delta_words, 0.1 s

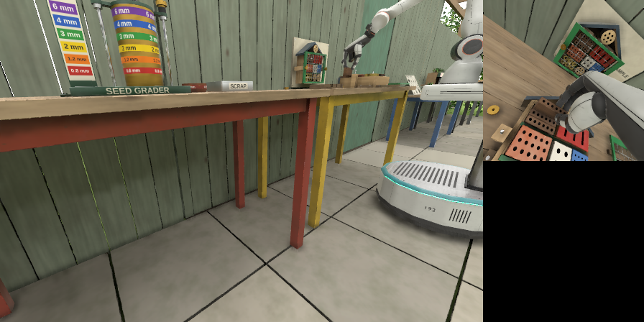R 755 -128 1530, -3 100 -1, -59 0 81, 13, tips 21 48 176, 33 82 178, 9 83 177, -14 61 79, -31 59 72. Base. Camera 807, -1 33 94, 100 2 0

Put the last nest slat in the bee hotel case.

R left 1 down 2 near 1 tipright 1 close 13t503529489i498485495m499488494r500500500l501500500 B500500500
